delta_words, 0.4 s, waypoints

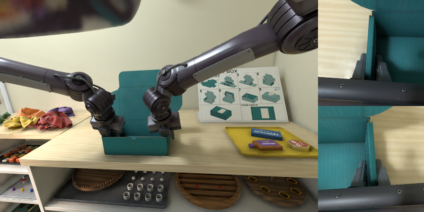R 26 273 542, 18 83 53, 98 -15 -11, 18. L -202 273 568, -5 83 56, 98 14 -13, 17. Base. Camera 304, -1 26 97, 100 5 0

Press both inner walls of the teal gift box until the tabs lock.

R down 13 near 1 cw 1 tipright 2 close 1 L left 1 down 13 ccw 1 tipleft 2 close 1 B500500500
